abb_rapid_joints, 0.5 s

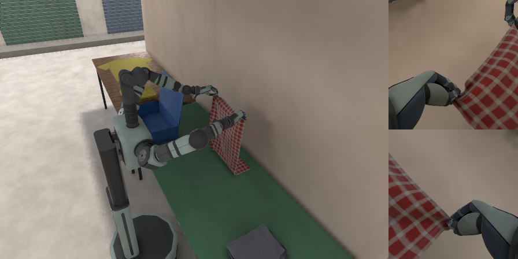R joints 139 36 37 105 2 38 -48, 664 -151 504, 77 15 -62, 60 13 79, 0, tips 14 44 101, 14 49 106, 3 43 104, -10 41 102. L joints 140 37 27 100 -16 22 -53, 664 152 502, 71 -32 -62, -57 25 -78, 0, tips 11 -45 101, 18 -45 105, 2 -47 105, -11 -41 102. Torso joints 838. Base. Camera -157 -1123 1330, 37 71 -59, 89 -45 2
T_ROB_R: MoveAbsJ [139.3,35.9,37.0,105.0,2.3,37.9,-47.6], vmax, fine, tool0;
T_ROB_R: g_MoveTo 0.0;
T_ROB_R: Set_thumb [14.0,43.6,101.2];
T_ROB_R: Set_index [14.2,49.5,106.0];
T_ROB_R: Set_middle [2.7,43.4,103.6];
T_ROB_R: Set_ring [-10.3,41.3,102.3];
T_ROB_L: MoveAbsJ [140.4,36.8,27.1,100.4,-16.3,22.0,-53.4], vmax, fine, tool0;
T_ROB_L: g_MoveTo 0.0;
T_ROB_L: Set_thumb [11.1,-44.6,100.7];
T_ROB_L: Set_index [17.5,-45.3,104.9];
T_ROB_L: Set_middle [2.5,-47.5,104.9];
T_ROB_L: Set_ring [-10.6,-40.9,102.5];
Set_torso [838.4];
Set_base [0.0,0.0,0.0];

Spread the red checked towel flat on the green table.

T_ROB_R: MoveAbsJ [136.8,34.2,38.9,98.7,0.3,36.9,-49.2], vmax, fine, tool0;
T_ROB_R: Set_thumb [15.9,60.6,90.8];
T_ROB_R: Set_index [16.7,29.5,97.5];
T_ROB_R: Set_middle [3.5,38.6,101.1];
T_ROB_R: Set_ring [-10.4,41.2,102.3];
T_ROB_L: MoveAbsJ [137.8,34.5,28.9,94.0,-17.5,22.1,-52.3], vmax, fine, tool0;
T_ROB_L: Set_thumb [15.9,-61.9,90.7];
T_ROB_L: Set_index [16.5,-29.4,97.1];
T_ROB_L: Set_middle [4.2,-39.6,100.9];
T_ROB_L: Set_ring [-10.6,-40.8,102.5];
Set_base [-0.1,0.0,0.0];
